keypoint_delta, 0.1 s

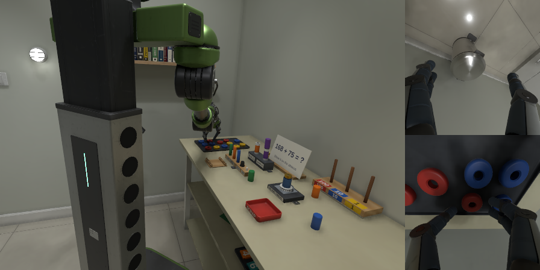R 78 475 1454, -18 97 19, -86 -6 -51, 58, tips 0 -38 146, 12 37 147, -12 37 147. L -544 649 1430, -30 96 -1, -67 -21 -71, 126, tips 0 75 145, 12 -74 147, -12 -74 147. Base. Camera 1292, 2 30 95, 100 -5 0

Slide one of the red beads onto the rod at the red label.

R501513500493500495507501504t500505500i500495500m500495500 L500500500
